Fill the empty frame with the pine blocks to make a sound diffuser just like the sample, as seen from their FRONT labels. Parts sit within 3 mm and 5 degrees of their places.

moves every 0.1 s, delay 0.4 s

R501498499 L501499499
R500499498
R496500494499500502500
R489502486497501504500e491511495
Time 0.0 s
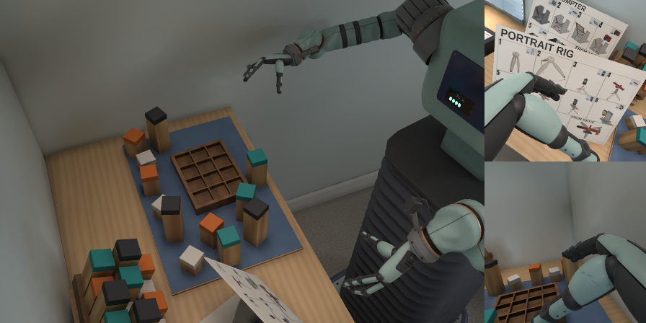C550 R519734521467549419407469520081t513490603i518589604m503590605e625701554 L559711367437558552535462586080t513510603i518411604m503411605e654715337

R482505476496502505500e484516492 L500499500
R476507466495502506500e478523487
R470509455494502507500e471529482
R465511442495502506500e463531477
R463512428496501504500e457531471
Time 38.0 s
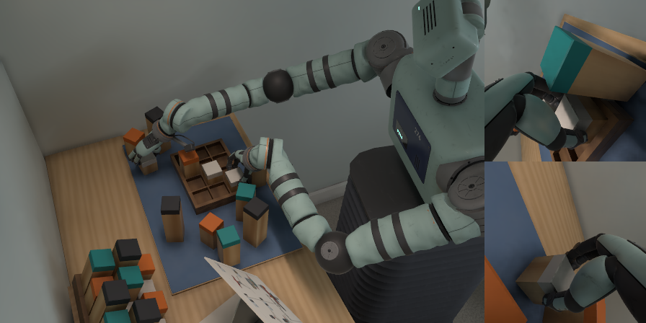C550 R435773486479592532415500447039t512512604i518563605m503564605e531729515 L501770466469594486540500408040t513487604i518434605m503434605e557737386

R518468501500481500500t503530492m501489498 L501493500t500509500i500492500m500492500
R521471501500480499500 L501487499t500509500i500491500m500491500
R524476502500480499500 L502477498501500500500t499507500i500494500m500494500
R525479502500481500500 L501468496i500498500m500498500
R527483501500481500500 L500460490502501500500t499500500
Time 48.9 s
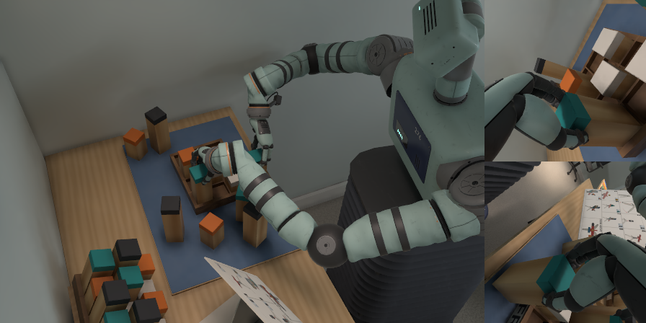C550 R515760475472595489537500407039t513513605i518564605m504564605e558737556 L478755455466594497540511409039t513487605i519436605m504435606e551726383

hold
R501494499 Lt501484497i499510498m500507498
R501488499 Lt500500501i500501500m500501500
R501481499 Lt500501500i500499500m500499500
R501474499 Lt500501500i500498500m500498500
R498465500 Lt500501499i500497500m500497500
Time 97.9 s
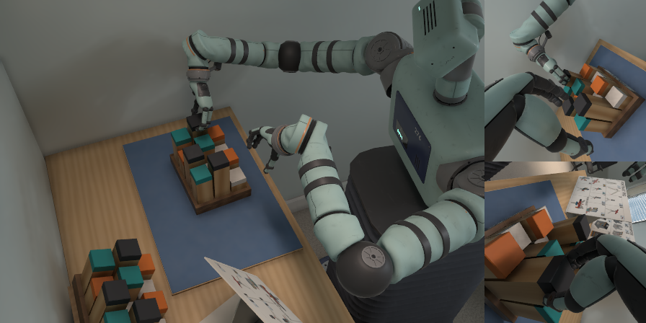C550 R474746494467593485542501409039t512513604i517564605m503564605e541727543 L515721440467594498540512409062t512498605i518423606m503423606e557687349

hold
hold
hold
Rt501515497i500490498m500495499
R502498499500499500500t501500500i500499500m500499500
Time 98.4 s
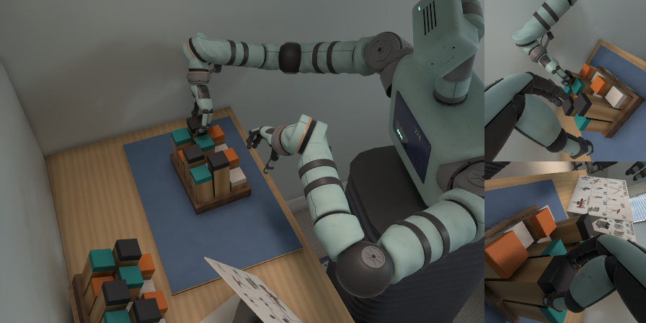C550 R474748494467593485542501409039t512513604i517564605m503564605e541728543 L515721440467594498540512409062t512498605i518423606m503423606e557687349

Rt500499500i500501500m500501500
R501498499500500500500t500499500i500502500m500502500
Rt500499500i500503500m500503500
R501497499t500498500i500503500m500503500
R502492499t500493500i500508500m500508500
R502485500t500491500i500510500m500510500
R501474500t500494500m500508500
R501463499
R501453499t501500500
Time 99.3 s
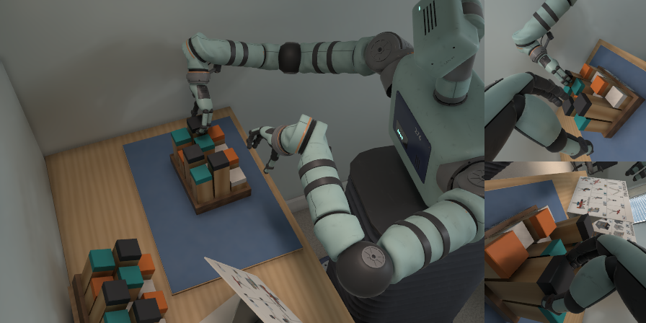C550 R474747494468593485543500410046t512509604i518567605m503568605e540727543 L515721440467594498540512409062t512498605i518423606m503423606e557687349

R502448499
R502451499e490473496
R501458500
R501470500
R501482499
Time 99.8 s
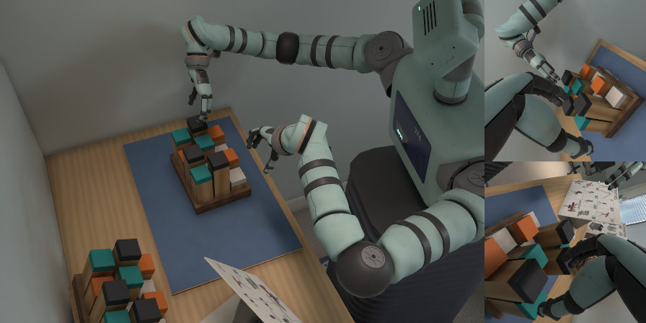C550 R474729494467593485543501410062t512502605i518577605m503576605e537714545 L515721440467594498540512409062t512498605i518423606m503423606e557687349

R501491499
hold
hold
hold
hold
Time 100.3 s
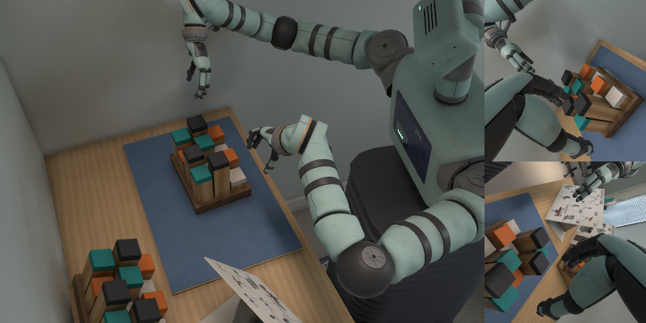C550 R474713494467593485543500410062t513502605i518577605m503577605e534706544 L515721440467594498540512409062t512498605i518423606m503423606e557687349

hold
hold
hold
hold
hold
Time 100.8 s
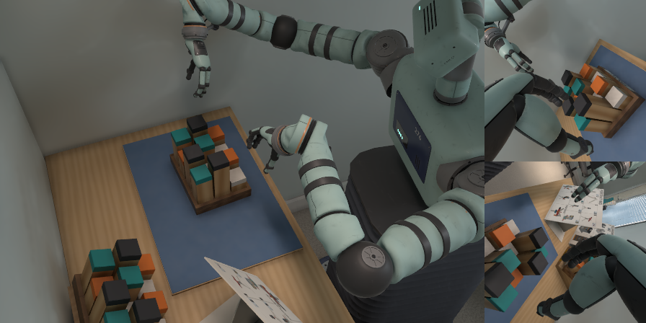C550 R474713495467593485543500410062t513502605i518577605m503577605e534706544 L515721440467594498540512409062t512498605i518423606m503423606e557687349

hold
hold
hold
hold
hold
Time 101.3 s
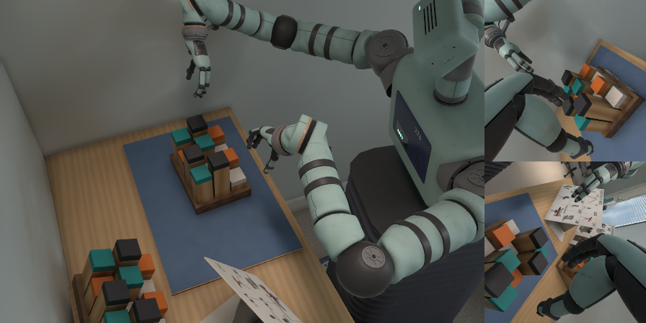C550 R474713495467593485543500410062t513502605i518577605m503577605e534706544 L515721440467594498540512409062t512498605i518423606m503423606e557687349

done
